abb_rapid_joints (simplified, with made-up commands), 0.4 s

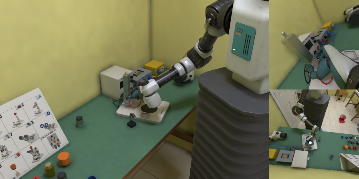R joints -19 35 91 142 80 2, 266 -576 804, 64 -66 -40, -72 -70 -1, 20, tips 17 19 110, 18 64 108, 7 45 63, -10 42 56, -22 41 51. Torso joints 419. Base. Camera 705 592 1570, -33 -80 -51, -92 40 -4
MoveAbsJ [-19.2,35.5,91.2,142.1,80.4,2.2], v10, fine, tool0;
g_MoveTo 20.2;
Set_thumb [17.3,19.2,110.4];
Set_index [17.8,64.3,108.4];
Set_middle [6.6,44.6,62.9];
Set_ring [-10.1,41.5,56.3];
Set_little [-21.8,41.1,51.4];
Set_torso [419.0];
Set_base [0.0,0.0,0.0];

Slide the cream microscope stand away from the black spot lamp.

MoveAbsJ [-21.4,37.7,91.0,145.1,83.7,5.3], v80, fine, tool0;
g_MoveTo 5.2;
Set_thumb [19.7,52.7,91.4];
Set_index [23.6,38.7,88.9];
Set_middle [6.7,45.0,62.6];
Set_ring [-10.3,43.7,56.1];
Set_little [-21.4,41.0,51.3];
Set_base [-0.1,-0.1,0.0];
